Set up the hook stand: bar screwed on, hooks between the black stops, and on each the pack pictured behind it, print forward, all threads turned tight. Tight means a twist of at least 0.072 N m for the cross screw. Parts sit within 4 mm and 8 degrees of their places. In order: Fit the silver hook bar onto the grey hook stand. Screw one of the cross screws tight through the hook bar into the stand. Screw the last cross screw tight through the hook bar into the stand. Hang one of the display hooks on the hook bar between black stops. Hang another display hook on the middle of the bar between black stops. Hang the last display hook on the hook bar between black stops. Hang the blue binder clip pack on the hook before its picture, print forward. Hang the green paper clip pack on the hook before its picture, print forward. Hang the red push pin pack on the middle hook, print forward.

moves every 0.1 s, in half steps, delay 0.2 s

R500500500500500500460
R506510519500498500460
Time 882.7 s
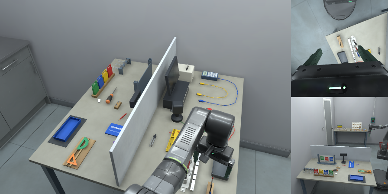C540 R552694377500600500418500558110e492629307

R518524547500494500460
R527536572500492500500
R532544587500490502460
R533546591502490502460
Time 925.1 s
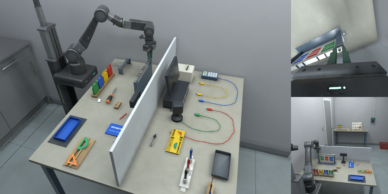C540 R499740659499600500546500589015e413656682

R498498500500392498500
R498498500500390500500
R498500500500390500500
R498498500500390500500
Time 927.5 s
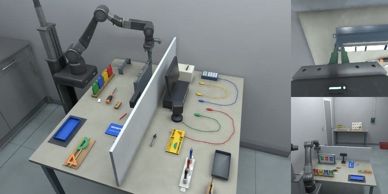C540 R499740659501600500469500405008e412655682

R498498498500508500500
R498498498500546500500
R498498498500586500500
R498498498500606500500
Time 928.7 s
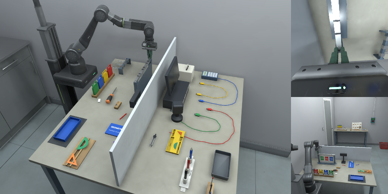C540 R499740659500600500415500552008e413656682

R498498498500610500500
R498498498500610500500
R498498498500610500500
R498498498500610500500
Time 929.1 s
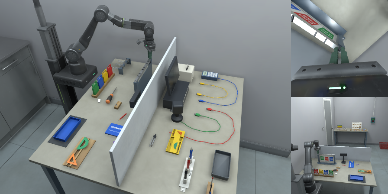C540 R499740659500600500481500598008e413656682

R498498498500610500500
R498498498500610500500
R498498498500608500500
R498498498500610500500
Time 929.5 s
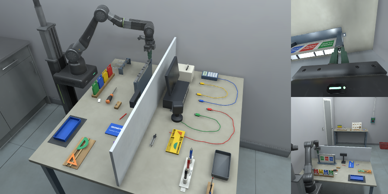C540 R499740660500600500560500580008e413656682

R498498498500610500500
R498498498500610500500
R498498498500610500500
R498498496500610500500
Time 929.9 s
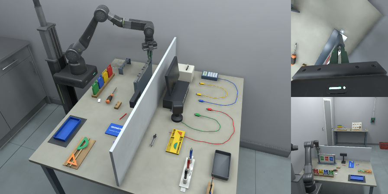C540 R499740660500600500600500509008e413656682

R498498496500610500500
R498498498500610500500
R498498498500610500500
R498498498500610500500
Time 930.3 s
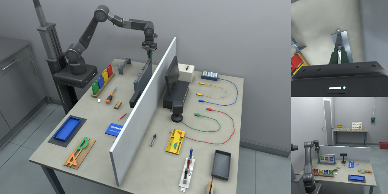C540 R499740660500600500574500433008e413656682

R498498498500602500510
R498498498500564500507
hold
hold
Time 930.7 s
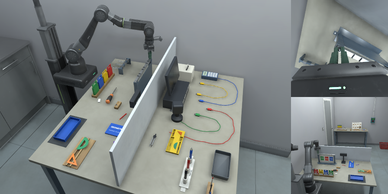C540 R499740659500600500514500401008e413656682

R498498498500500500500
hold
hold
hold
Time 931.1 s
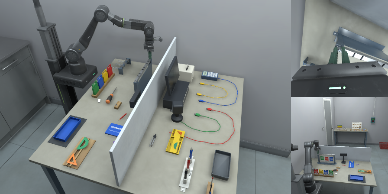C540 R499740659500600500513500401015e413656682

R496498500500492498500
R496498500500454498500
R498498500500412500500
R498498500500394500500
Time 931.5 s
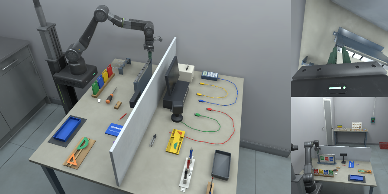C540 R499740659501600500527500404015e412655682

R498498500500390500500
R496498500500390500500
R498498500500390500500
R498498500500392500500
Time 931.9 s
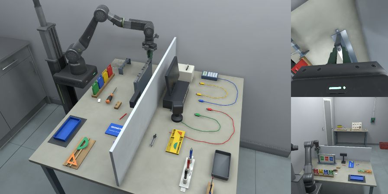C540 R499740659500600500589500454015e413656682

R498498500500392500500
R498498500500390500500
R498498500500390500500
R496498498500390500500
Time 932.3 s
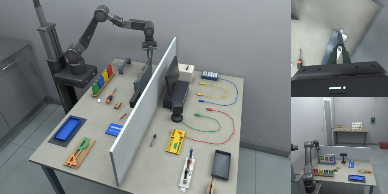C540 R499740659500600500594500535015e413656682

R496498498500390500500
R498498500500392500500
R498498500500392500500
R498500500500390500500
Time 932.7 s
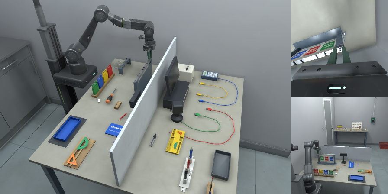C540 R499740659500600500537500593015e413656682

R498498500500390500500
R498498500500390500500
R498498500500390500500
R496498500500392500500
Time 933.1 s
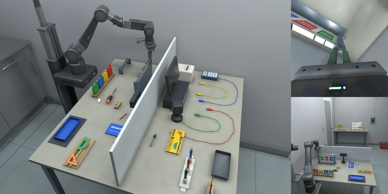C540 R499740659500600500456500590015e413656682

R496498500500392500500
R498498500500390500500
R498498498500390500500
R498498498500390500500
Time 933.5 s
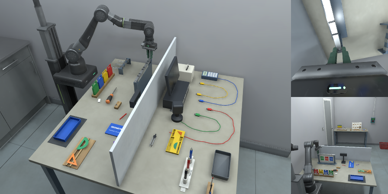C540 R499740659500600500404500528015e413656682

R498498500500390500500
R498498500500392500500
R498500500502392500500
R498498500502390498500
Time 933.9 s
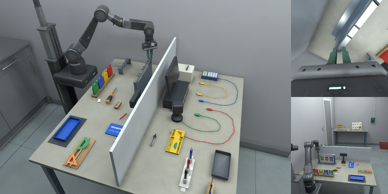C540 R499740659500600499415499448015e413656682

R498498500500398498500
R496498500500436500500
R496500500500478500500
hold
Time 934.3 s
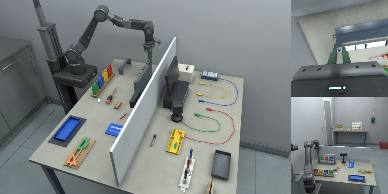C540 R499740659500600500467500406015e413656682

hold
R498498500500500500485
hold
hold
hold
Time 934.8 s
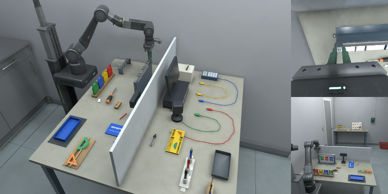C540 R499740659500600500469500405015e413656682

hold
hold
R496498498500508500500
R496498498500546500500
R496498498500588500500
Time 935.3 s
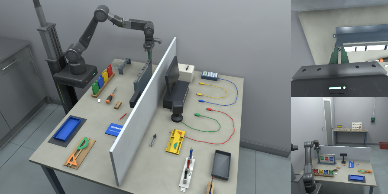C540 R499740659500600500466500406008e413656682

R496498498500606500500
R498498498500610500500
R498498498500610500500
R498498498500610500500
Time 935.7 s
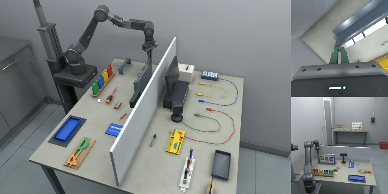C540 R499740659500600500412500453008e413656682

R498498498500610500500
R498498498500608500500
R498498498500608500500
R498498498500610500500
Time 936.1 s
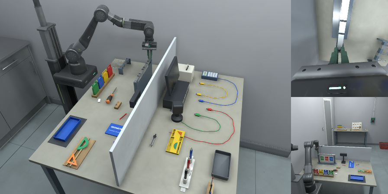C540 R499740659500600500406500533008e413656682

R498498498500610500500
R498498498500610500500
R498498498500610500500
R498498498500608500500
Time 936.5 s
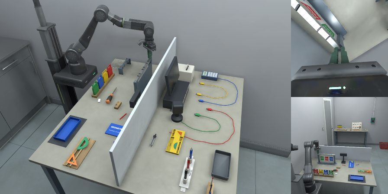C540 R499740659500600500462500592008e413656682

R498498498500608500500
R498498498500610500500
R498498498500610500500
R498498498500610500500
